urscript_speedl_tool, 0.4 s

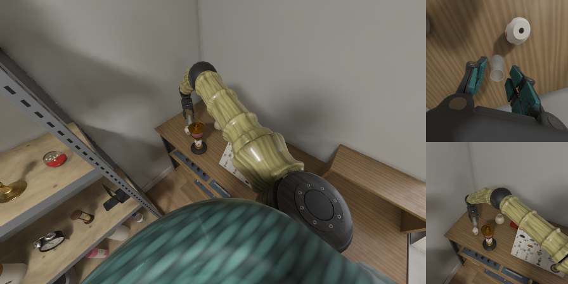R -199 760 928, -1 100 0, -99 0 -16, 48. Base. Head -39 50. Camera 880, 0 76 65, 100 0 0

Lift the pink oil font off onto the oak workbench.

speedl(in_tool([0.094, -0.017, -0.190, -0.01, -0.01, 0.00]), a=5)
rq_move(127)
set_base([0.000, 0.000, 0.000])
set_head([0.00, 0.00])
